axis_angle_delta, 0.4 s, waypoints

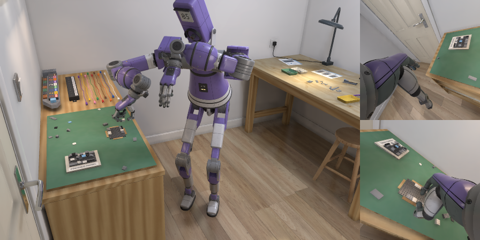R 464 -298 63, 0 0 -100, 62 -79 0, 12, tips 18 28 106, 17 66 108, 6 43 74, -10 40 66. L 532 -39 250, 0 0 -100, -100 0 0, 96, tips 15 12 123, 21 -106 124, 4 -106 125, -13 -107 122. Base. Camera 1662 403 766, -84 -29 -46, -32 95 0

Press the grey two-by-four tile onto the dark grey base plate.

right position: 3.5 5.4 -2.0; rotation: 0.01 0.00 -1.00 6.9; gripper: 1.2; thumb: 0.0 0.0 0.0; middle: 0.0 -0.1 0.0; ring: 0.0 0.0 -0.1
left position: 0.0 0.0 0.0
base: 0.0 0.0 0.0
